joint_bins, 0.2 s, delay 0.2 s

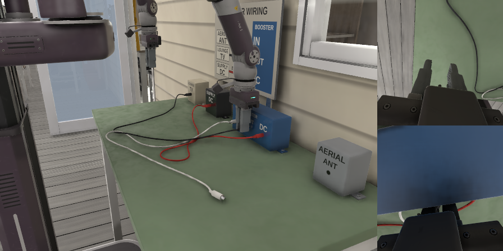R joints -9 68 27 56 -1 29 9, 518 -121 807, 0 -1 -100, 0 -100 1, 12. L joints 30 25 42 93 0 20 -31, 367 368 951, 0 0 -100, -1 -100 0, 30. Torso joints 821. Base. Camera 25 -872 1145, 35 87 -35, 92 -39 -2

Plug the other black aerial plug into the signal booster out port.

128 129 127 127 128 129 128 1 128 128 128 128 128 128 128 81 128 128 128 128
